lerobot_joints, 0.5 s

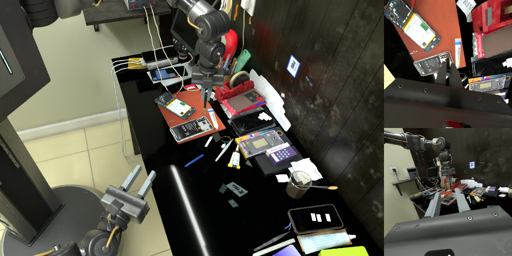R joints 46 24 -78 89 -6 29 -135, 487 82 194, 1 99 11, 100 -1 5, 34. L joints 87 62 -103 88 -74 -1 47, 487 507 121, 0 0 -100, 93 36 0, 9. Torso joints 760. Camera 763 -273 879, -25 61 -75, 91 42 4
{"right_j1.pos": 46.1, "right_j2.pos": 24.0, "right_j3.pos": -78.2, "right_j4.pos": 88.7, "right_j5.pos": -6.4, "right_j6.pos": 29.3, "right_j7.pos": -134.8, "right_grip.pos": 31, "left_j1.pos": 87.2, "left_j2.pos": 62.1, "left_j3.pos": -103.0, "left_j4.pos": 88.3, "left_j5.pos": -74.5, "left_j6.pos": -0.8, "left_j7.pos": 47.1, "left_grip.pos": 8, "t1.pos": 760.4}

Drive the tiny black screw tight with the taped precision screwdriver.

{"right_j1.pos": 46.1, "right_j2.pos": 24.0, "right_j3.pos": -78.2, "right_j4.pos": 88.6, "right_j5.pos": -6.4, "right_j6.pos": 29.3, "right_j7.pos": -134.9, "right_grip.pos": 31, "left_j1.pos": 86.5, "left_j2.pos": 62.2, "left_j3.pos": -101.9, "left_j4.pos": 88.8, "left_j5.pos": -75.0, "left_j6.pos": -1.4, "left_j7.pos": 112.1, "left_grip.pos": 0, "t1.pos": 761.1}
